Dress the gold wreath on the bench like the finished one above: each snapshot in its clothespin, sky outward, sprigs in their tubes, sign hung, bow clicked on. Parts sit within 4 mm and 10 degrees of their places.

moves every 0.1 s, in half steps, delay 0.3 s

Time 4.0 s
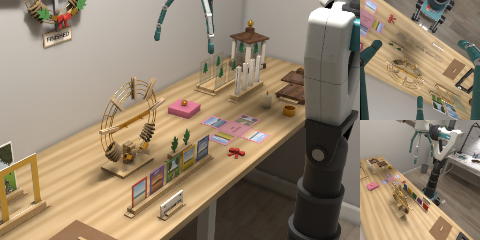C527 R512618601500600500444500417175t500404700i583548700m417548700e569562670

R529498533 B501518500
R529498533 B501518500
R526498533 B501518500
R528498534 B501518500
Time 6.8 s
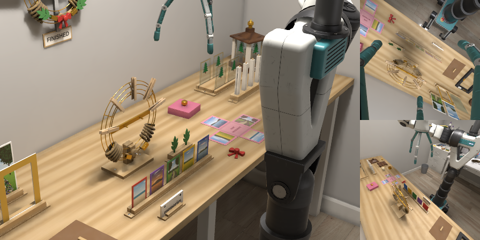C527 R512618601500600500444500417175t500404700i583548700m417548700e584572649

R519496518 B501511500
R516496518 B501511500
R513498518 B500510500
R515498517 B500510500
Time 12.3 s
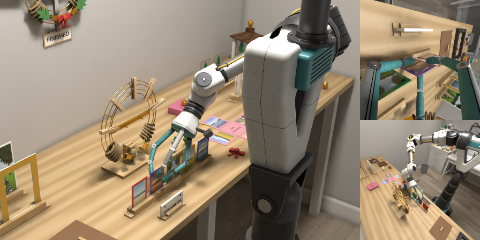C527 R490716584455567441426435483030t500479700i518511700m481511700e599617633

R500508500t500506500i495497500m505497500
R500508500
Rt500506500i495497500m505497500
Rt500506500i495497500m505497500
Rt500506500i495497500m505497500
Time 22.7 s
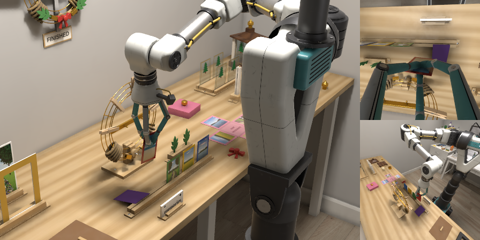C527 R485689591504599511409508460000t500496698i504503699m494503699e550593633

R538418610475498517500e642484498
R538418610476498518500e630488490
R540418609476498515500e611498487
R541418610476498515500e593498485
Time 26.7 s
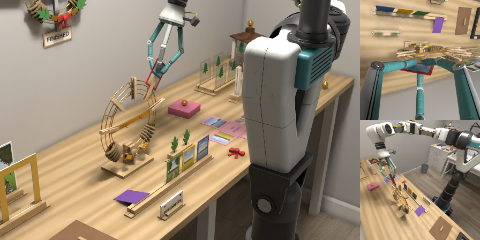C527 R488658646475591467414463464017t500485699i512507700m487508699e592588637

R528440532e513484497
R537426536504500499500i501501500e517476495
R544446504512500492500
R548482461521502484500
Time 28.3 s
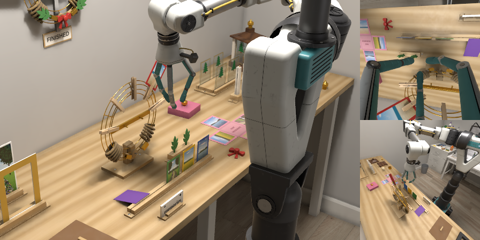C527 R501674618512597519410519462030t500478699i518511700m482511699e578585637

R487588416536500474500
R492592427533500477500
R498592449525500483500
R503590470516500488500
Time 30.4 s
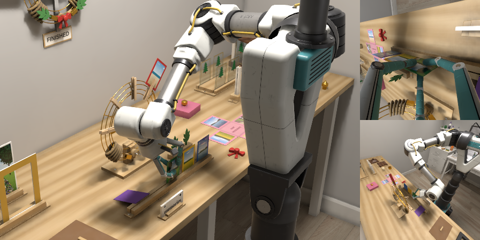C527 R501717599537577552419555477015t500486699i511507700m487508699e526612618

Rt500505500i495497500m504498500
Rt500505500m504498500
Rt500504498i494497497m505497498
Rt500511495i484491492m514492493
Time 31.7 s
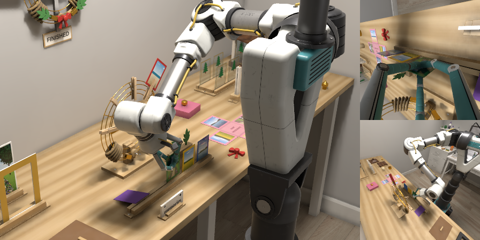C527 R500712600536577552419554476000t500496698i503503699m494504699e527608620

R523462578461500529500
R523464578460500530500
R523466578460500530500
R523466581460500530500
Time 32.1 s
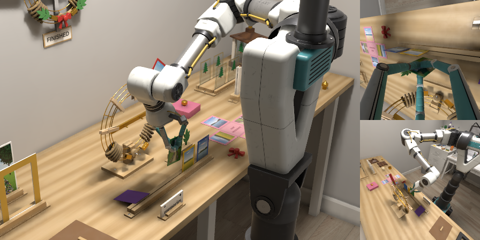C527 R503703608527588539414540469000t500496698i503503699m494504699e548599632

R523466581463500530500
R523466581463500530500
R525468580463500530500
R525470580461500529500
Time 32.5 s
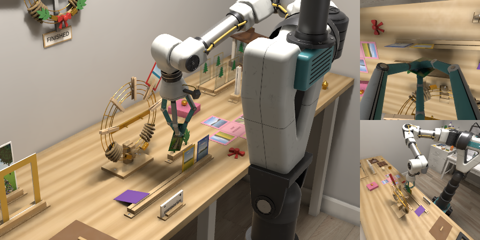C527 R505698620511598516409516462000t500496698i503503699m494504699e578594638

R525470580460500530500
R523472581460500530500
R523472581460500530500
R522472579461500529500
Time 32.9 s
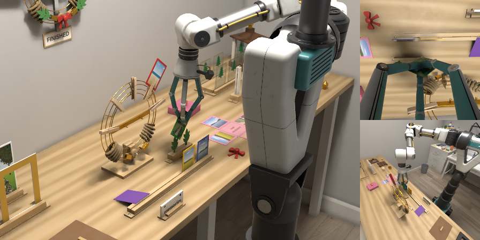C527 R508693633494600493408492461000t500496698i503503699m494504699e600594636

R522472579461500529500e498498501
R517472581463500530500
R509474583464500529500
R485478580472500522500
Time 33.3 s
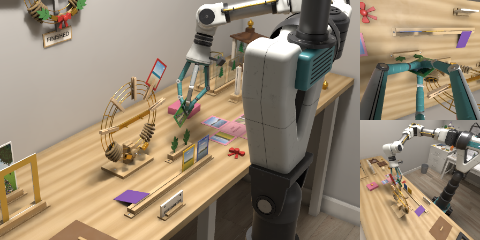C527 R511689645477593470411468467000t500496698i503503699m494504699e609594633

R463484573479500516500
R452488555489500509500
R458492537
R475496517
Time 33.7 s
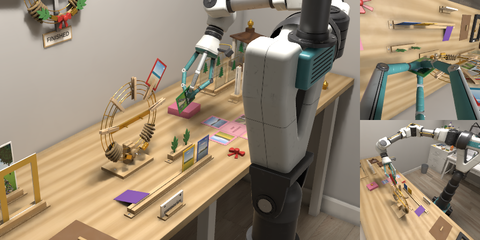C527 R512684659463580452418448476000t500496698i503503699m494504699e603595635

R488496505
hold
R500496497500500500500
hold
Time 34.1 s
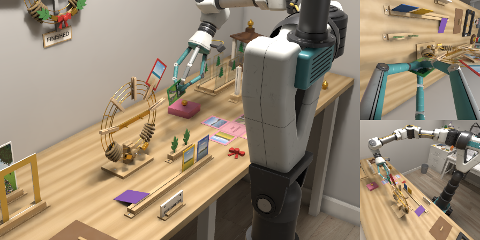C527 R504683667460575448420443479000t500496698i503503699m494504699e590597637

hold
hold
R498500491498498504500
R494502487497496508500
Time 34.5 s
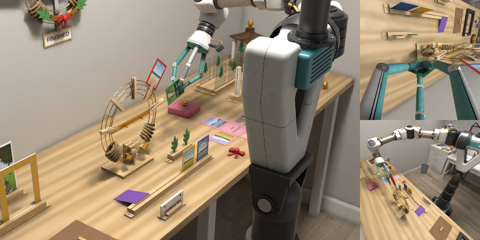C527 R504683667460575448421443479000t500496698i503503699m494504699e589597637

R487504479497496508500e479506503
R482502473497496505500e484506500
R479502467e486504502
R477500464e494506500
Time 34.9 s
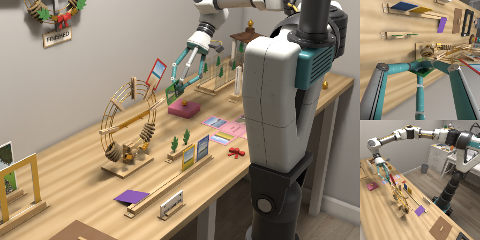C527 R503683666459574447422442478000t500496698i503503699m494504699e589598637

R478502466e493504501
R478502466e493502501
R486500475
hold
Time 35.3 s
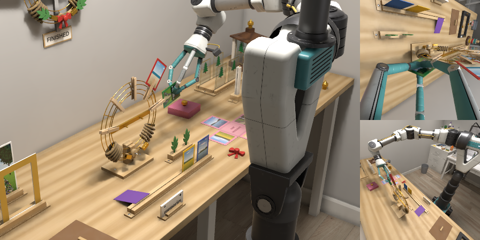C527 R500684662459572445423440478000t500496698i503502699m494503698e588598637

hold
hold
hold
Rt500515493i478487488m521488489
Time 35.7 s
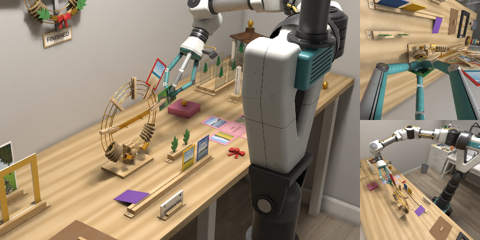C527 R497685658459572445424440478000t500496698i503502699m494503698e588597637

Rt500505497i490494494m511494495
Rt500494501i504502499m498501500
Rt500491502i509505501m494504501
Rt500492502i508505501m494505501
hold
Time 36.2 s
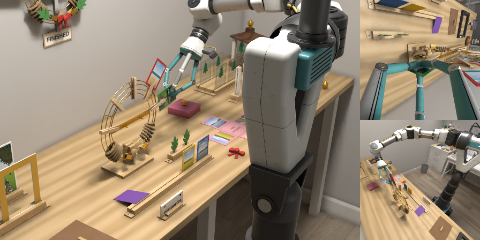C527 R497685658459572445424439478000t500494698i504502699m493503698e588597637

Rm498501500
hold
R507494505t500494500i505503500m496502500
R518488521t500493500i506504500m495503500
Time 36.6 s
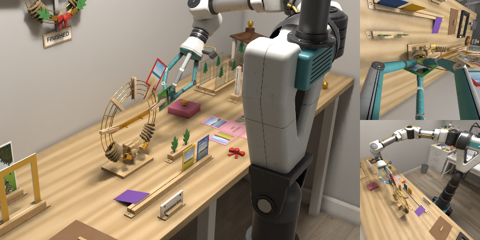C527 R497685658459572445424439478016t500486700i513507699m487508699e588597637

R536480541
R553472563
R563478541501498502500t500496500i503502500m496502500
R562490488503494503500t500497500m497502500
R552508425504490505500e586490489
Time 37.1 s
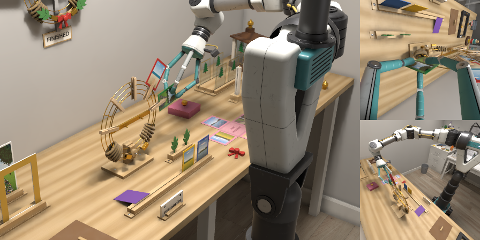C527 R500684662459572445424439478029t500479700i518510699m482510699e588597637

R540518382504490505500
R520526362504488505500
R502532357502488506500
R484534360502486506500
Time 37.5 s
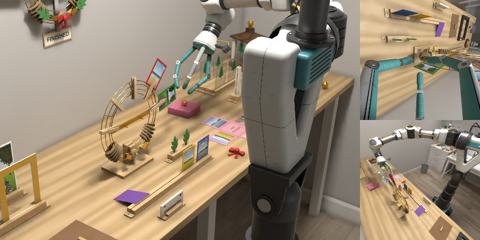C527 R509682663459572445425439475036t500476700i521512699m479512699e596597636

R466538365502486506500
R449540369504484507500
R436542375505484506500e464510510
R429542379505484506500e448510514
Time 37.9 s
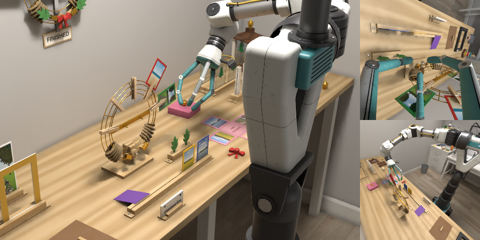C527 R511687641461572443429437469036t500476700i521512699m479512699e609597633

R426540382505486506500e438512514
R426540382504486507500e430514514
R426542382504486507500
R427544383504484507500
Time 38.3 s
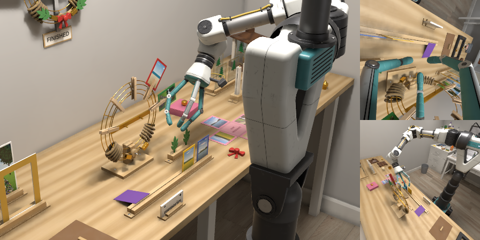C527 R502695620464573442434436461036t500476700i521512699m479512699e605598635

R428544385505486509500
R437548398504486507500e418526503
R452554417505490506500
R466560442
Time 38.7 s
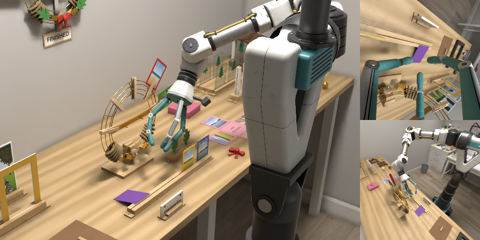C527 R489702600466573440440434454036t500476700i521512699m479512699e592601637

R478564463503496503500
R489562478
R495554488
R499540496
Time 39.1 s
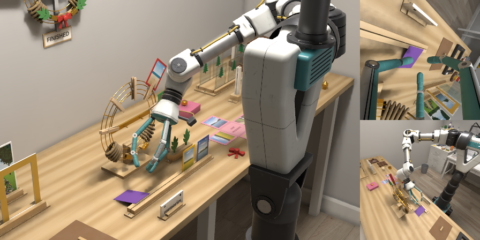C527 R480712585468573440446434448036t500476700i521512699m479512699e578606637

hold
R500506497
hold
hold
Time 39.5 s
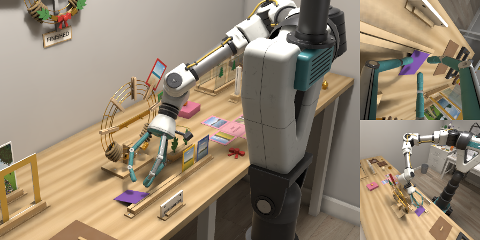C527 R479721583468573439447433448036t500476700i521512699m479512699e574612636

hold
R502510499498500501500
R502520496495500504500
R500528494493500504500
R496526490494500505500e493530492
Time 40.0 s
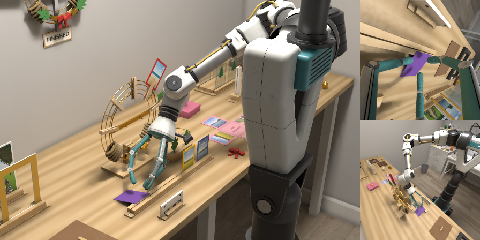C527 R478723583468573439447433448036t500476700i521512699m479512699e573612636

R491516484495500504500
R487508476
R486500475
R486500478
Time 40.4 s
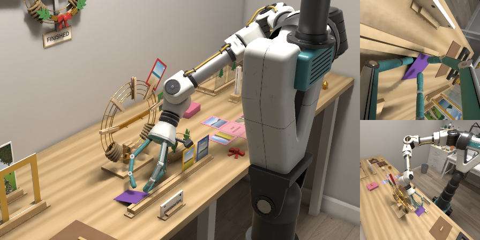C527 R478726582466570437448430450036t500476700i521512699m479512699e573617635

R490498482
hold
hold
hold
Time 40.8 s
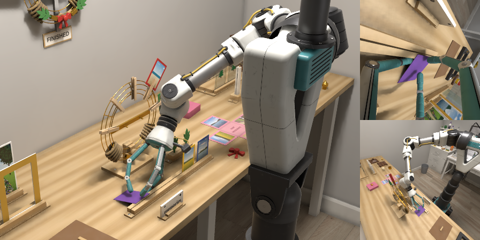C527 R476728579466569436449429451036t500476700i521512699m479512699e571618634

hold
R500496497t500505500i496497500m504498500
R500494497
R500490497t500505500i496498500m504498500
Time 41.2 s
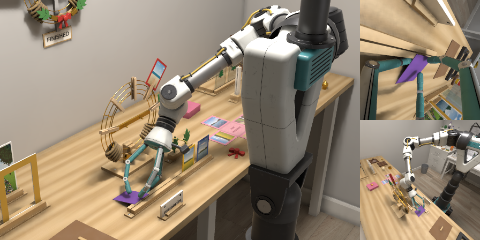C527 R475728578466569436449429451036t500476700i521512699m479512699e570618634

R499486498t500505500i496498500m504497500
R497482497t500505500i496498500m504497500
R493480495t500505500i496498500m504498500
R492476491t500505500i496498500m504498500
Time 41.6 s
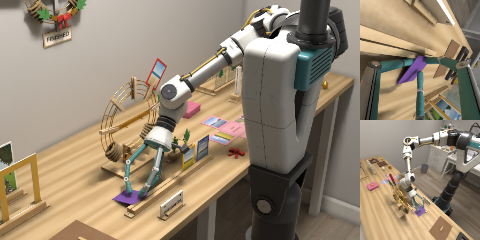C527 R475727578466569436449429451026t500481700i517510699m483510699e570618634

R491474489t500505500i496498500m504498500
R492470488t500505500i496497500m504498500e497484503
R494466490t500505500i496497500m504498500e498480504
R498460491t500506500i496497500m504498500
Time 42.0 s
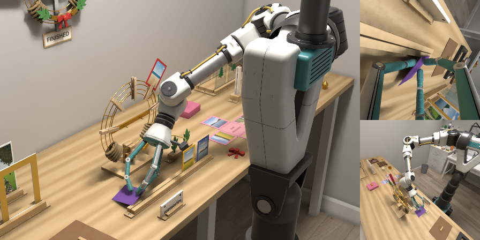C527 R474724578466569436449429451014t500488700i512507699m488507699e570616634

R502460493t500501500i495497500m504497500
R503468495i500500499m504497500
Ri501500499m505496499
Rt500508497i494496497m504497497
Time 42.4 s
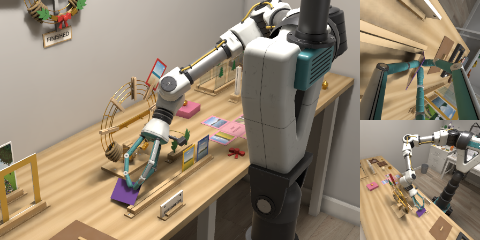C527 R473719576466569437449429451005t500493700i508505700m492505700e570613635

Rt500516494i483489493m512492493
Rt500522491i474484488m521487489
Rt500522490i475484487m524485487
R500486497i477484488
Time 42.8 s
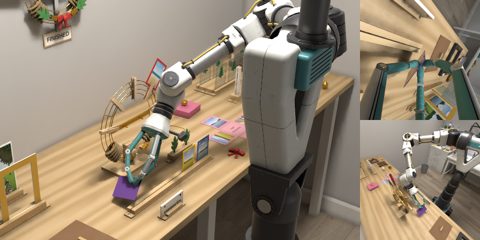C527 R473716576466569437449429451002t500493700i507505699m495504700e571611636

R500468497t500521491m523485488
R496446495502506496500i477483488
R491430492502514490500e507446508
R484428488504524483500
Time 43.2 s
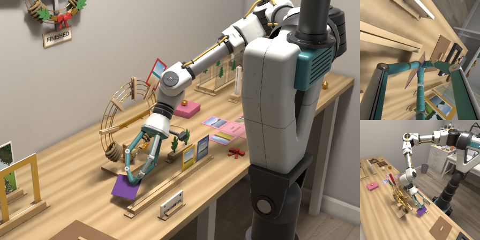C527 R473715576466569436449429451000t500495699i504504699m496504698e571610636

R478440487504532478500
R474454486504538475500
R473460487505540472500e475456498
R471462485505542472500e486478499
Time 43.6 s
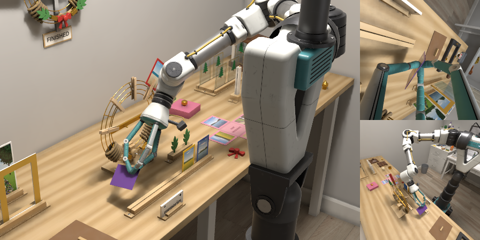C527 R472706576465571440443432454000t500495699i504504699m496504699e572603637

R471464485506542473500e485492498
R471464485506542473500i478482488m523484488
R470464484506542473500
R468464485506544473500
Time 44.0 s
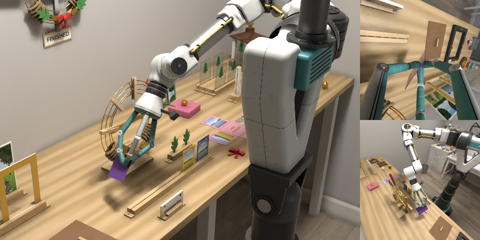C527 R467699575464579450424444466000t500495699i504504699m496504699e567593637

R470466484506542473500
R470464487506542473500
R470466487506542473500
R468464488506542473500
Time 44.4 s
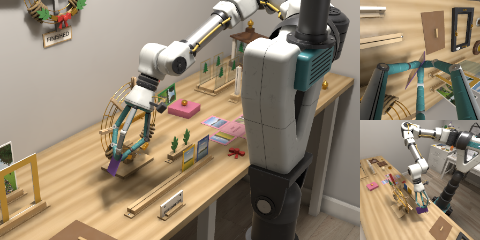C527 R462694573466586461411458485000t500495699i504504699m496504699e561590636

R470466487506542473500
R470464487506542473500e435462472
R468464485506542473500e435458469
R467466486505542472500i478481488m522484488e430460463
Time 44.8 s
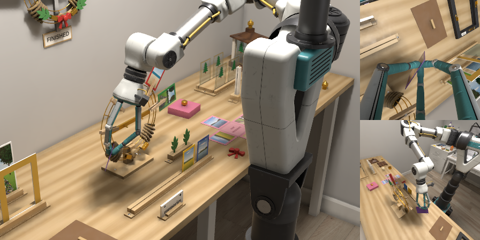C527 R458689573472592472404473506000t500495699i504504699m496504699e552585633

R467466486506540473500e434464462
R465466491506540473500e435468459
R462466493506540473500e435474456
R451470505506536476500e439484458
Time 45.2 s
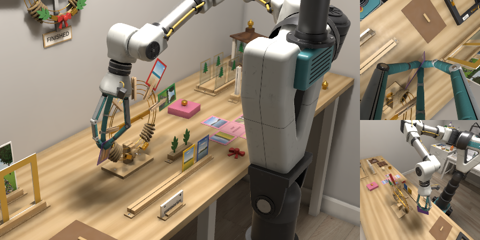C527 R453684571481596481405487529000t500495699i504504699m496504699e540579627

R438476520504528480500e439498458
R434484531502518487500e451506466
R443492532
R462496523
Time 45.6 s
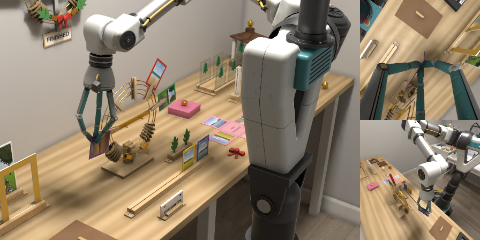C527 R447679571492599487413500550000t500495699i504503699m496503699e529574620

Ri479480487
R494498502501500502500
Ri475485487m523485488
hold
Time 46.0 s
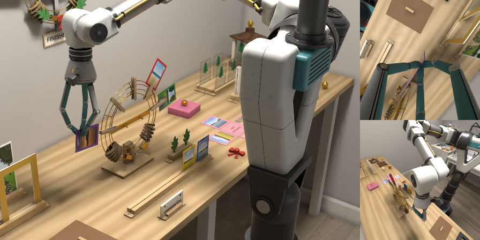C527 R437677577497599488418505557000t500495699i504503699m496503699e521575615

hold
R505500503501504502500
R508502509501506504500
R513504515501508504500
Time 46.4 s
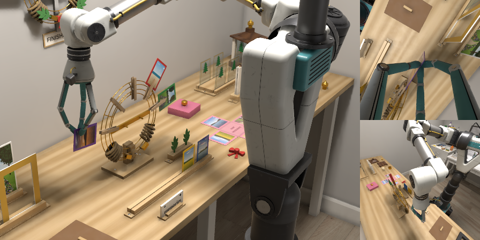C527 R436677577497599488418504557000t500495699i504504699m496504699e521575615

R516504518501508504500
R518504521
R518504521
R520504523
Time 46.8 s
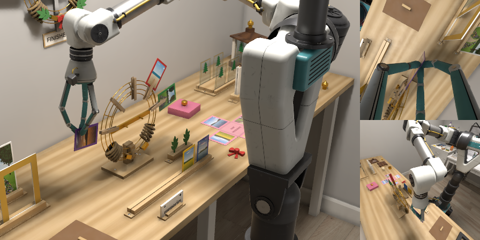C527 R437678579495599489419502559000t500495699i504504699m496504699e523575616

R520504523
R521506524e515500511
R520504523
hold
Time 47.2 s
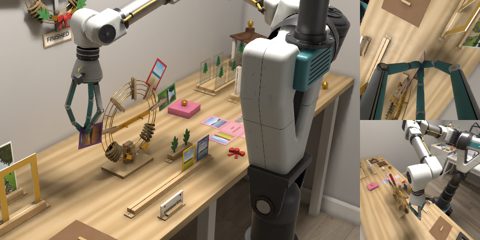C527 R440679583493599489421501561000t500495699i504504699m497504699e527575619

R507500505
hold
hold
hold
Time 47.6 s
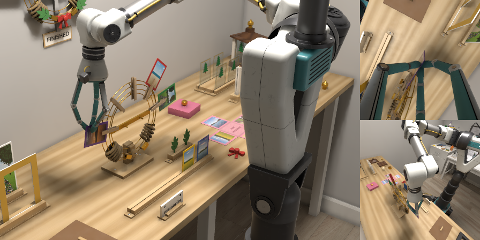C527 R443680587493599489421501561000t500495699i504504699m496504699e530575621

Rt500511496i487492494m512492494
Rt500499500i500500501m500500501
Ri501500500m499500500
Rt500499500i501501500m499501500
Rt500499499i501501499m498501499
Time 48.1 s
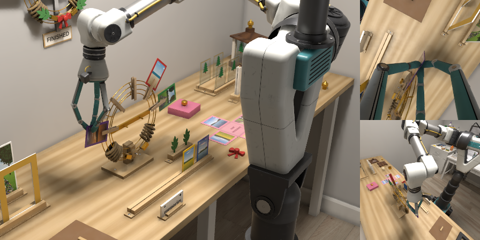C527 R443680587493599489421501561000t500495699i504504699m496504699e530575621

Rt500498499i502501499
Rt500494500i505502500m494502500
hold
Ri504501501m495501501
hold
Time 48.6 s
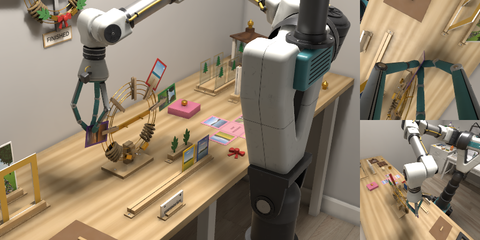C527 R443680587494599489421502561005t500491699i507505699m494506699e530575621

R500486497t500494500i505503500m495503500
R500468497t500492500i507504500m493504500
R503444497500498500500t500494500
R513424497500496500500
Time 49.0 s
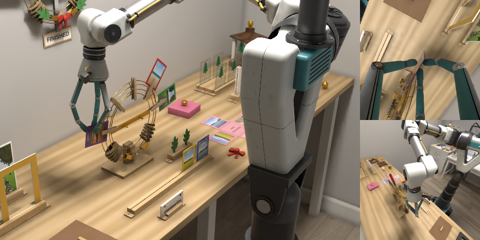C527 R443680587494599489421502561015t500486699i512507700m488507699e530575621

R540424500501488504500
R581444504499476508500e591472540
R614472512499466514500e625490555
R632494520498460515500e644506558
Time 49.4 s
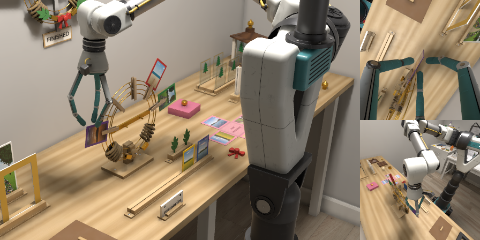C527 R444673587493599489420501560030t500479699i519511700m481511700e532572621

R631512528499458517500
R621528535499456517500
R613542541499456517500
R603552548498456515500
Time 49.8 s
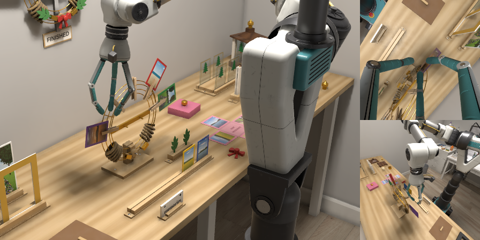C527 R459666589489599487412496546031t500479699i519511700m481511700e550569629

R599558552500456516500e635556515
R596560554500456516500e626552504
R596560554500456516500
R596560554499456517500
